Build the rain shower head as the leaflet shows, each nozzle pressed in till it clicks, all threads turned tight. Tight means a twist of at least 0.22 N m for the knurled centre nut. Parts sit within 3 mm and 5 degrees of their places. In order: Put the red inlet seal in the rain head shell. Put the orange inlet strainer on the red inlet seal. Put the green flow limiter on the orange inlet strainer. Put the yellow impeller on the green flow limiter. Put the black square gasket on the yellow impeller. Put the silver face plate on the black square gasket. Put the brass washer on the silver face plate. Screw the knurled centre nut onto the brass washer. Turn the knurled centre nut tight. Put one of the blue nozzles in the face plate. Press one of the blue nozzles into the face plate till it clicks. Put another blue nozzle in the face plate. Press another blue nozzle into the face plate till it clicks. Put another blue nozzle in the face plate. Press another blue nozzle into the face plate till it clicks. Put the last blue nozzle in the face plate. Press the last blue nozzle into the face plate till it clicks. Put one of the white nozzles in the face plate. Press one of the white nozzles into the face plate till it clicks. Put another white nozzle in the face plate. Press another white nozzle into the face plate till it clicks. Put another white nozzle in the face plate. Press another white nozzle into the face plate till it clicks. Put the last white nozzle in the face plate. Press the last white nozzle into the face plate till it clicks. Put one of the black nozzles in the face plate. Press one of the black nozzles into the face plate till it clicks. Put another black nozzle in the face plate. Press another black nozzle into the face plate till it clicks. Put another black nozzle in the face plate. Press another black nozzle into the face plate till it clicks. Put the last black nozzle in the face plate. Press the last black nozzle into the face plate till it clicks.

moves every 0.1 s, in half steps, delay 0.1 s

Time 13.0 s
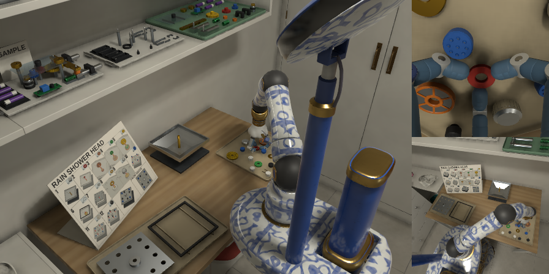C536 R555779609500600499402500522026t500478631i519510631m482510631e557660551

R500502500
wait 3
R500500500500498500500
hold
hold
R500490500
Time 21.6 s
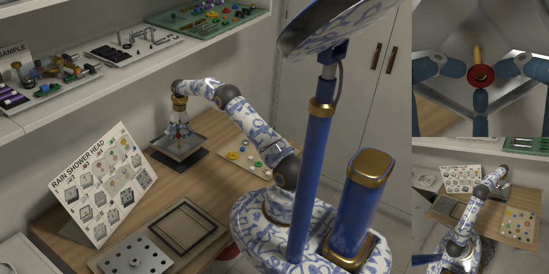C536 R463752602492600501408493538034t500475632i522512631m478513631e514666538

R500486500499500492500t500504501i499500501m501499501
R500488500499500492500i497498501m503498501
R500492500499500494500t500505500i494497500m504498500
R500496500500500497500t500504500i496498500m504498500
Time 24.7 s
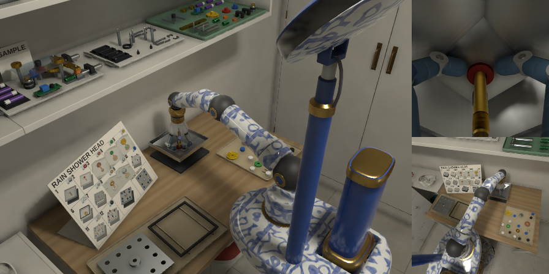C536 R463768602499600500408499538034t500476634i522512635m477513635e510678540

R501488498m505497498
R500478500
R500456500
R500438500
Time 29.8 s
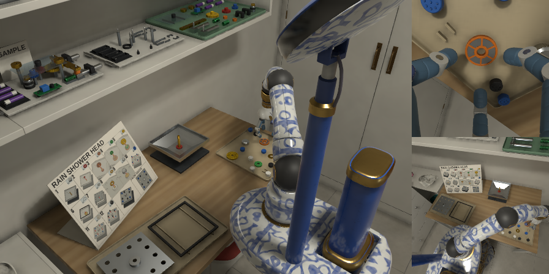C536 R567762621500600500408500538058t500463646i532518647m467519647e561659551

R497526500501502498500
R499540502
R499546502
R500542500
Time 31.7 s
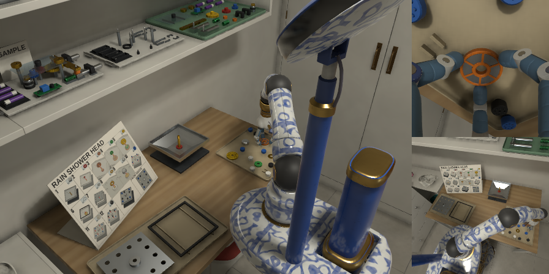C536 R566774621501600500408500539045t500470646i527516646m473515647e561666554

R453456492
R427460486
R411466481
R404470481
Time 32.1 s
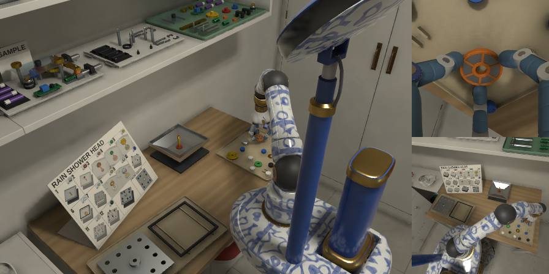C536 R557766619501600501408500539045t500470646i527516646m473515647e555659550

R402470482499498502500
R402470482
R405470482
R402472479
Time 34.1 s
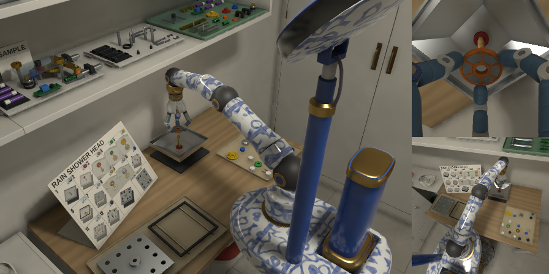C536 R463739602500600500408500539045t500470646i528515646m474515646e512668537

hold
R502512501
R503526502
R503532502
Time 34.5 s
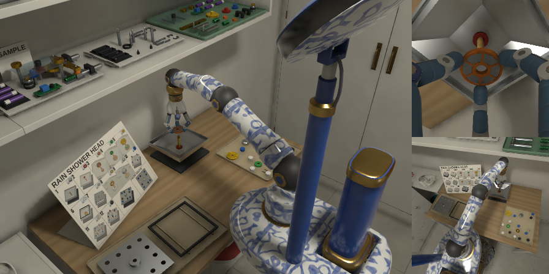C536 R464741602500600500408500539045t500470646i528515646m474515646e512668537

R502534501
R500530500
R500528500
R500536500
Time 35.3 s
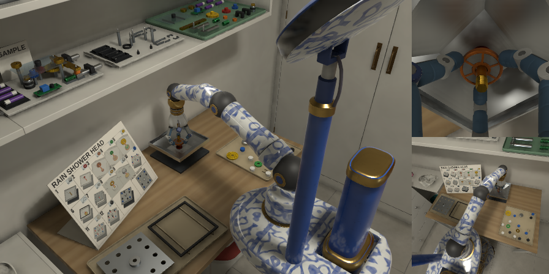C536 R464759602500600500408500539045t500470646i528515646m474515646e511674539

R500524500t500503499i496497499m504497499
Rt500501500i499499500m501499500
Rt500499500i501500500m499500500
Rt500499500i501501500m499501500
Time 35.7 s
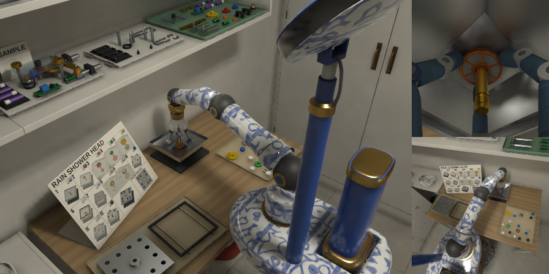C536 R464764602500600500408500539047t500470646i528516646m473515647e510677540

Rt500498500i502501500m499501500
Rt500498500i502501500m498501500
Rt500497500i503502500m498501500
Rt500497500i501501500m497502500
R500490500
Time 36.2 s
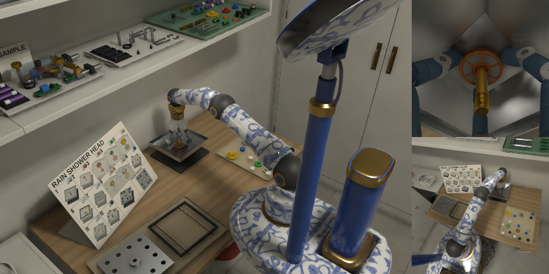C536 R464764602500600500408500539053t500466646i531517647m471517647e510677540

R500480500
R500460500t500499500
R502440501t500501500i499500500m501499500
R512430497t500504500i496498500m505497500
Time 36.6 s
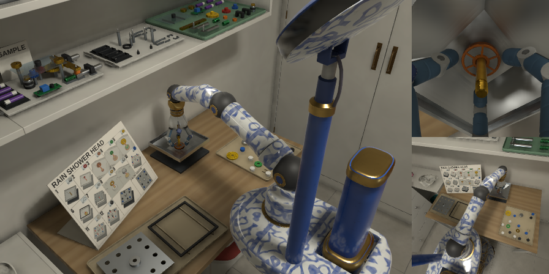C536 R464757602500600500408500539055t500465646i531518647m469518647e510675539

R526436492500504500500i496498500
R554456486500514500500t500502500m503499499
R582486480498524499500i499500500m501500500
R595506475498528499500t500501499i498499499m503499499e535430474
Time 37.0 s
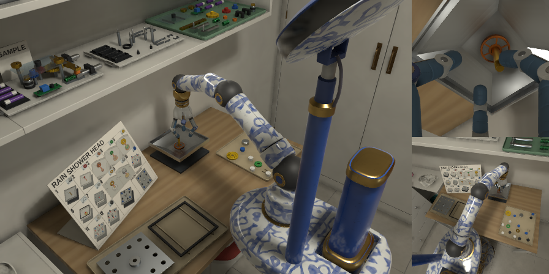C536 R472746600500600500411500545047t500468646i527516647m473515646e515662536

R598514475500528500500t500504499i494497498m506496498
R598514475500528500500
R601514475498528499500t500498501i501501501m498501501
R599516473498526499500t500498501i503502502
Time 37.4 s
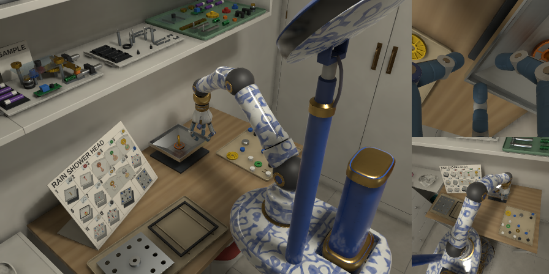C536 R494749595499600501422499563037t500471645i523513645m478512645e524647531

R596516474498526499500
R598516475498528499500
R598518475498528499500
R598520475498528499500
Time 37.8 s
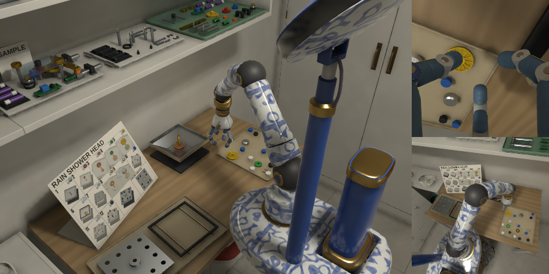C536 R515753589499600500437499578044t500469646i526515647m474515647e532640528

R597520477498526499500
R595522475498526499500
R595524475500526500500
R588524478501526498500
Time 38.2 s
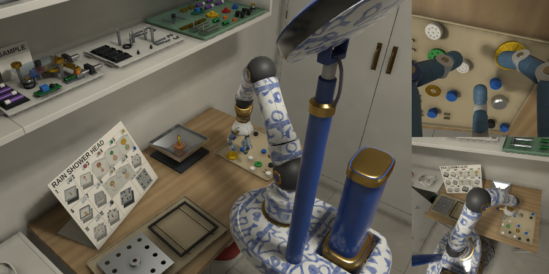C536 R536758583499600500454500589045t500469646i526515647m474515647e540636528

R582522480500524497500
R559516485498518499500
R539510489500510500500
R519506495500504500500
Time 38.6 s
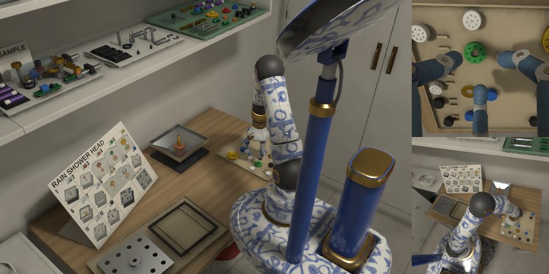C536 R552762579500600500469500595045t500469646i526515647m474515647e547636529

R507502498
hold
hold
R499510502
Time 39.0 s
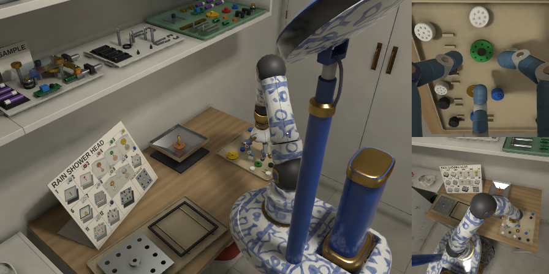C536 R554763579500600500470500595045t500469646i526515647m474515647e548636529

R498526503501502498500
R498540503
R497548500
R499542502
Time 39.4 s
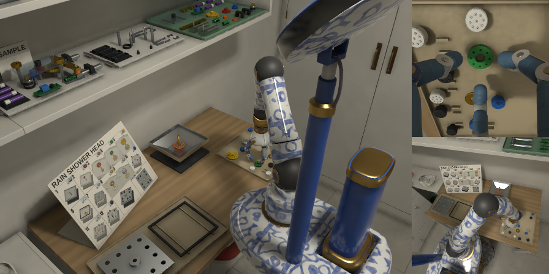C536 R553769579500600500471500596045t500469646i526515647m474515647e547639533

R500530500t500502500i497498500m502499500
R501516498t500508500i495497500m507496500
R500506500t500510500m504498500
Rt500505500i495497500m504497500
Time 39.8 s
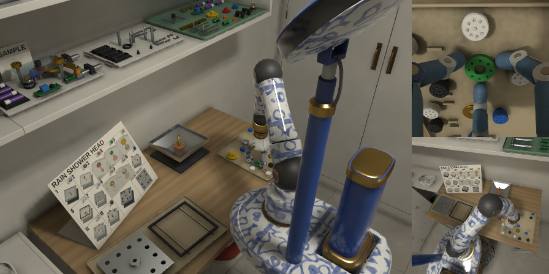C536 R553775579500600500471500596036t500474646i523514647m477513647e547643537

R500502500i495497500m502499500
Rt500502499i496498498m504497498
Rt500505498i494497497m507496497
R501504498m506497497
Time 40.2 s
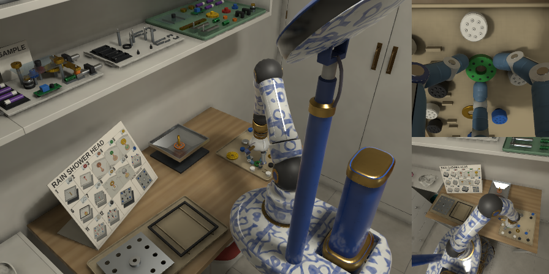C536 R553775580500600500471500596032t500477647i521512647m479512647e547643537

Rm505497498
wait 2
R500490500
R497476500
R478462506
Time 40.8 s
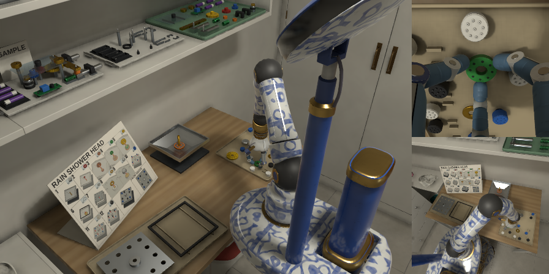C536 R553774580500600500471500596031t500477646i521512646m479512646e547642537

R454456510500498500500
R429460516
R412464522498498499500
R405468525498498499500
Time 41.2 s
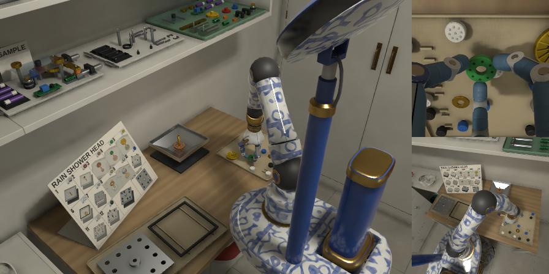C536 R544766582500600500470500595031t500477646i521512646m479512646e542639531

R405470525500496500500
R406468523
R406468523
R403470523500498503500
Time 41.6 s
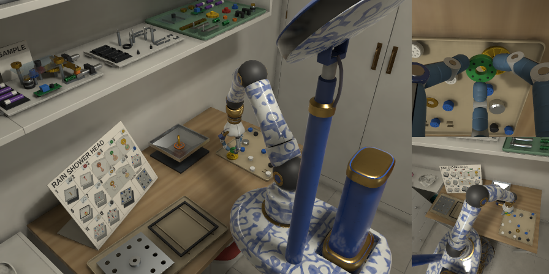C536 R523759587501600500468501595031t500477646i521512646m479512646e532640529

R406470523499496502500
R406470523500496500500i496496498
R406470523
R406470523502498501500
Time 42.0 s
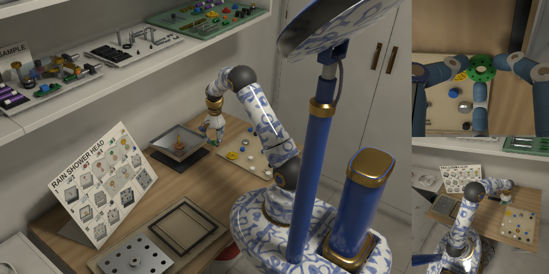C536 R502752592501600499466501594031t500477646i521512646m479512646e524645528

R406470523500496503500
R406470523
R408470524500498500500
R413470524500498500500
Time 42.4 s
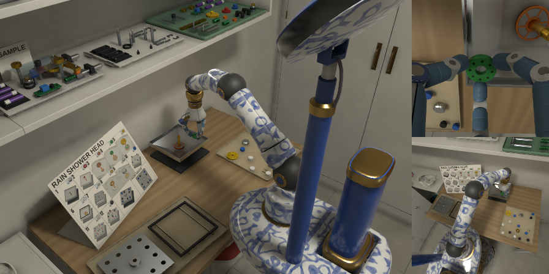C536 R482745597501600499464501593031t500477646i521512646m479512646e516653530

R427476519
R448484515500498503500
R468490508
R486494505t500503499i496498499m505498499
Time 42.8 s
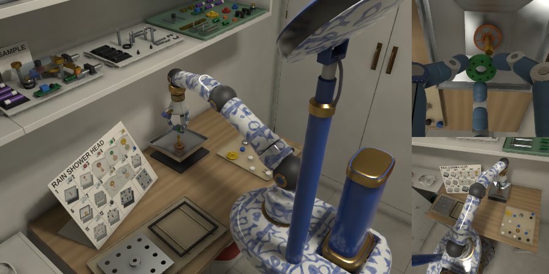C536 R465740601501600499463501593031t500477646i521512646m479512646e510667535

Ri497498499m504498499
hold
R500500500
R500502500
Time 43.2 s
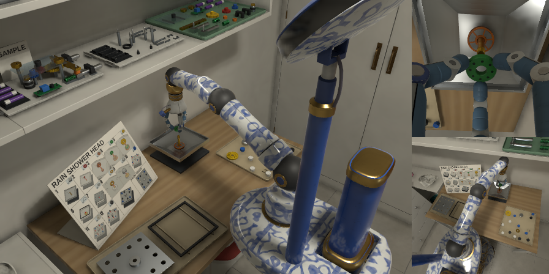C536 R464739602500600499462501593032t500477646i521512646m479512647e509669536

R500512500
R500522500
R500530500
R501534498
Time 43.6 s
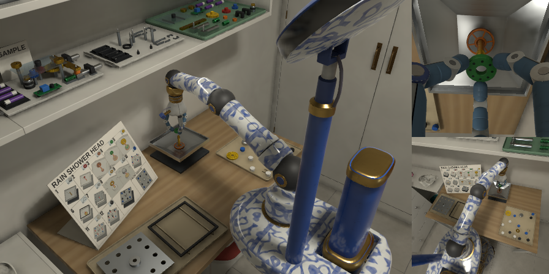C536 R463743602500600499462501593032t500477646i521512646m479512647e509669536

R501532498
R500526500
R500532500
R500542500
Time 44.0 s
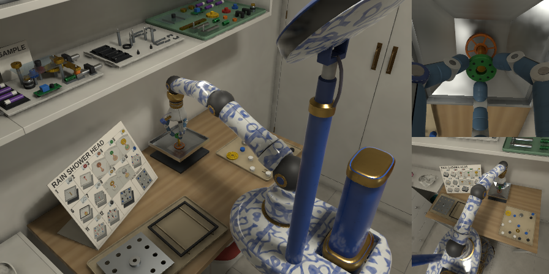C536 R463750602500600499462501593032t500477646i521512646m479512647e508671536

R500548500
R500548500
R500538500
R500522500t500502499i497499499m503498498
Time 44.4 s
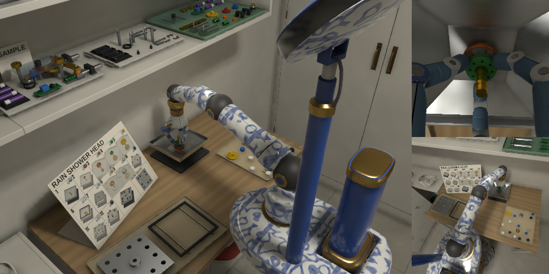C536 R464760602500600499462501593032t500477646i521512646m479512647e507675537

Rt500501500i499500500m501499500
Rt500499500i501500500m499500500
R500500500500498500500t500499500i502500500m499501500
Rt500498500i502501500m498501500
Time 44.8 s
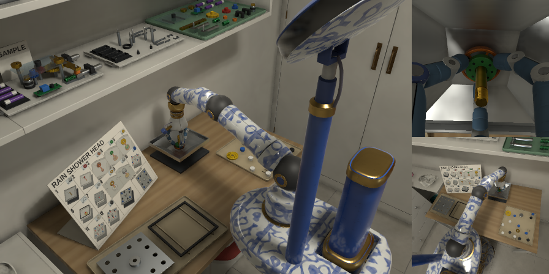C536 R463761602500600499462501593033t500476647i522512646m478512647e507676537

Rt500497500i503501500m498502500
Rt500497500i503502500m497502500
Ri502501500
Ri499500500m499500500
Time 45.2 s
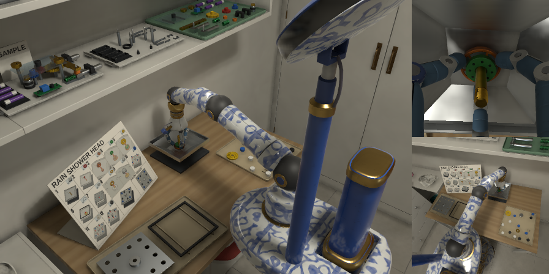C536 R463762602500600499462501592040t500473647i525514646m476514647e507677537

R500492500t500494500i504503500m496502500
R500480500t500488500i509506500m491505500
R503458500t500488500i510506500m491506500
R503436500
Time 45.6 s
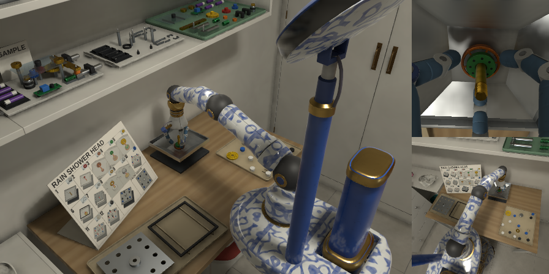C536 R463759602500600499462501592054t500464647i530518647m470517647e507676537

R520428498m497502500
R544436496e517434478
R573452494500498500500e527422475
R593474491501496498500e540422478
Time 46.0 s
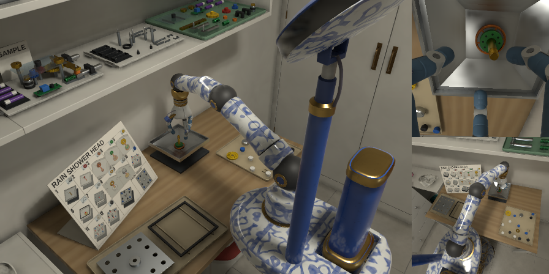C536 R470745601500600500461500592065t500459647i535520647m465520647e510665534

R604494490500496497500e546432483
R607506490498496499500e545446487
R604520490500496500500
R601534490
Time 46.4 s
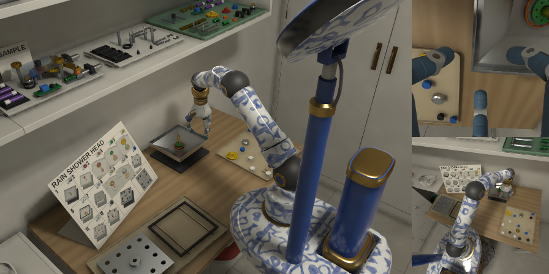C536 R493744599500600500458500591065t500459647i535520647m465520647e520650530

R596544491498496499500
R590552492
R585554492501498498500
R576552493501498498500
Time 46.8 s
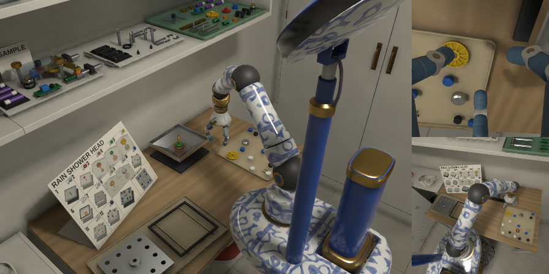C536 R514755597500600500456500590065t500459647i535520647m465520647e528645532

R561542494
R538526497500498500500
R520512498
hold
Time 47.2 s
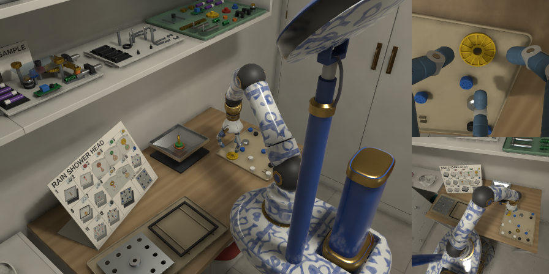C536 R525762596500600500455500589065t500459647i535520647m465520647e533646535

hold
R500502500
R500512500
R500526500
R500540500
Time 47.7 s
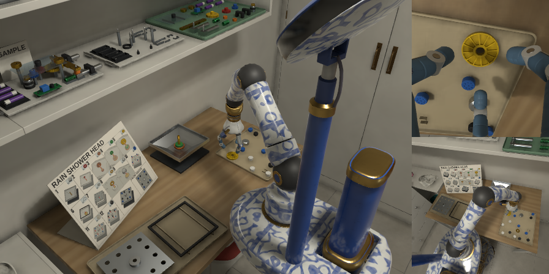C536 R525764596500600500455500589065t500459647i535520647m465520647e533646536

R500548500498498499500
R500544500
R500530500t500503500i498499500m502498500
R502516501t500508500i493496500m504497500
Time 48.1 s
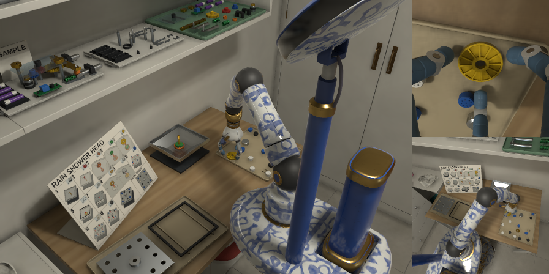C536 R525773596501600499454501589065t500459647i535520647m465520647e532652540

Rt500510500i491495500m504497500
R500502500t500505500i496498500m505498500
R500504500t500504500i495497500m505498500
Rt500501500i499500500m505498500
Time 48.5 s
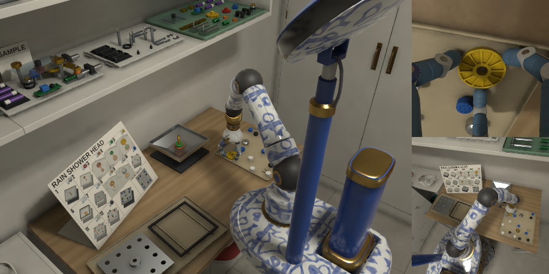C536 R525775596500600500454500589053t500468647i531518647m468518647e532653541

Rt500500499m505498500
R500506497t500503499i496498499m504498499
Rt500506499i492496498m506497498
hold
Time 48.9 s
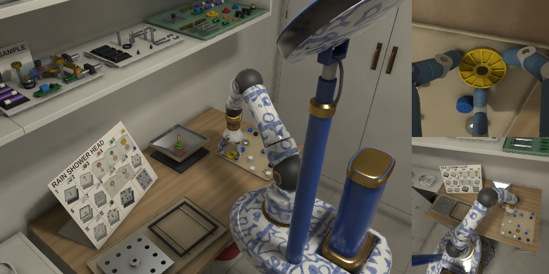C536 R525775596500600500454500589052t500469646i531518647m469518647e532653541

Rt500504499
R501502498
R500494500
R498480499m506496499
R487456500
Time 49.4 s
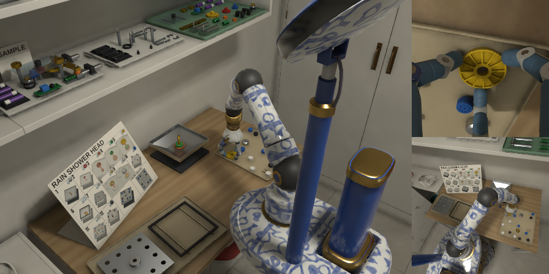C536 R525774596500600500454500589051t500470646i530517646m470517646e532653540

R475438503
R455426506500502500500
R439426506500504500500
R427432506500504500500
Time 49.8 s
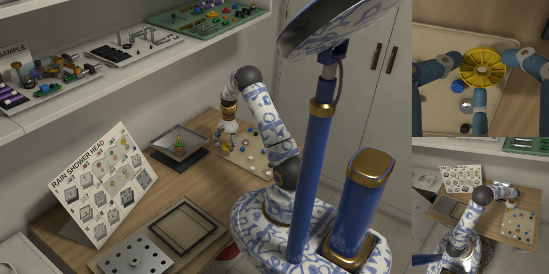C536 R518760597500600500455500589051t500469646i530517646m470517647e531647535

R421440507500504500500
R415450508500504500500
R410458508500504500500
R404468509500504500500
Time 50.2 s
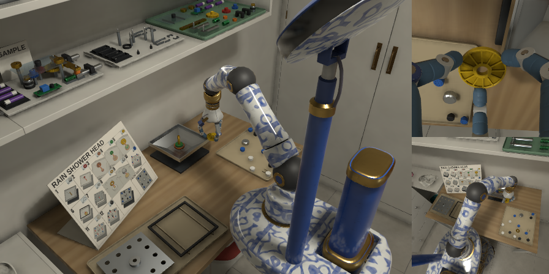C536 R500748598501600500458500591051t500469646i530517646m470517647e524646531

R404474509
R404480509499502502500
R404482509499504502500
R410484508
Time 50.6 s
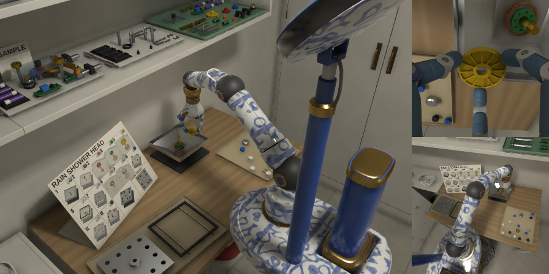C536 R479742600501600499460501592051t500469646i530517646m470517647e516654531

R423488508502502501500
R447490507
R469494504500502503500
R486498502
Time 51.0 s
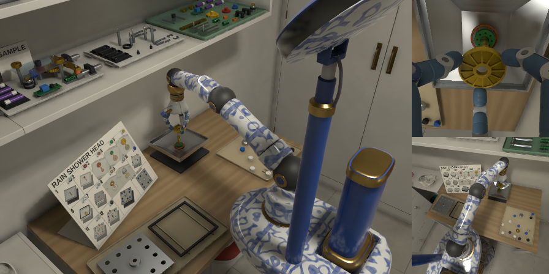C536 R464740602501600500462501592051t500469646i530517646m470517647e509667535

hold
hold
R500498500
R500500500
R501510498
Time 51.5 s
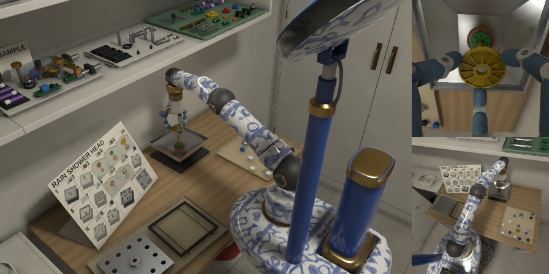C536 R463740602500600500462500593051t500469646i530517646m470517647e509669535

R501520498
R501528498
R501532498
R501528498
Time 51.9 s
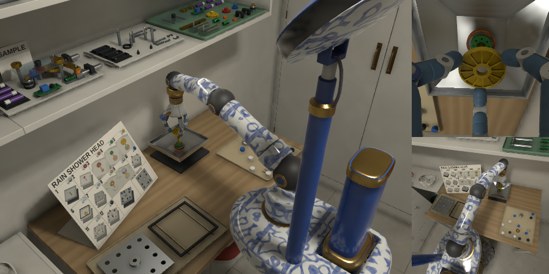C536 R464745602500600500462500593050t500469646i530517646m470517647e509669535

R501524498
R500528500i495496499m507498498
R500534500
R500540500
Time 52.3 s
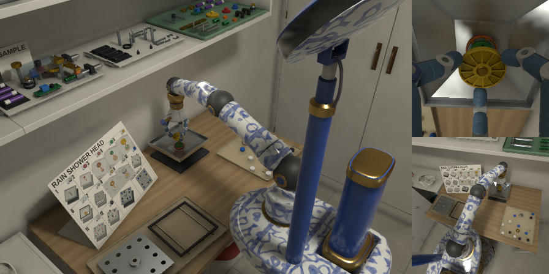C536 R464751602500600500462500593051t500469646i531517647m470517647e508671536

R500542500
R500532500i493497498m505496498
R500520500t500503499i495498499m504497499
R500508500t500501500i498499500m501499500
